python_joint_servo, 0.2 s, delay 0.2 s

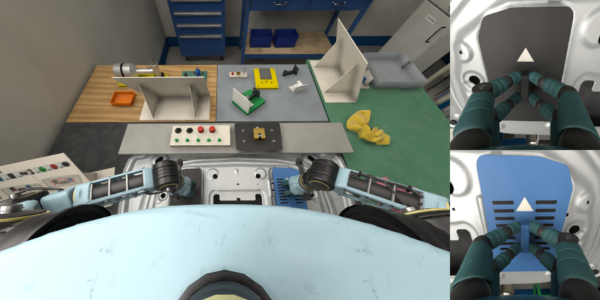R joints -16 75 -34 138 40 -72 148, 231 -269 17, 0 -2 -100, 2 -100 2, 8, tips 19 -12 130, 19 12 131, -19 12 131, -19 -12 131. L joints 14 55 -67 135 -148 88 -17, 228 163 13, 0 1 -100, 1 -100 -1, 7, tips 19 12 130, 19 -12 131, -19 -12 131, -19 12 131. Torso joints 916. Base. Head 0 64. Camera 114 -1 635, 43 0 -90, 0 -100 0
right.servo_j([-0.278, 1.313, -0.597, 2.406, 0.693, -1.256, 2.592])
right.gripper.move(0.008)
right.move_thumb(0.019, -0.012, 0.130)
right.move_index(0.019, 0.012, 0.131)
right.move_middle(-0.019, 0.012, 0.131)
right.move_ring(-0.019, -0.012, 0.131)
left.servo_j([0.237, 0.955, -1.163, 2.363, -2.583, 1.538, -0.294])
left.gripper.move(0.007)
left.move_thumb(0.019, 0.012, 0.130)
left.move_index(0.019, -0.012, 0.131)
left.move_middle(-0.019, -0.012, 0.131)
left.move_ring(-0.019, 0.012, 0.131)
torso.move(0.916)
base.move(0.000, 0.000, 0.000)
head.move(0.001, 1.120)

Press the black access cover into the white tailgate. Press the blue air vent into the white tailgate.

right.servo_j([-0.277, 1.276, -0.616, 2.371, 0.665, -1.251, 2.574])
right.gripper.move(0.000)
right.move_thumb(0.019, 0.005, 0.122)
right.move_index(0.019, -0.018, 0.112)
right.move_middle(-0.019, -0.018, 0.112)
right.move_ring(-0.019, 0.018, 0.113)
left.servo_j([0.228, 0.946, -1.177, 2.327, -2.604, 1.509, -0.302])
left.gripper.move(0.000)
left.move_thumb(0.019, -0.006, 0.121)
left.move_index(0.019, 0.018, 0.113)
left.move_middle(-0.019, 0.018, 0.113)
left.move_ring(-0.019, -0.018, 0.113)
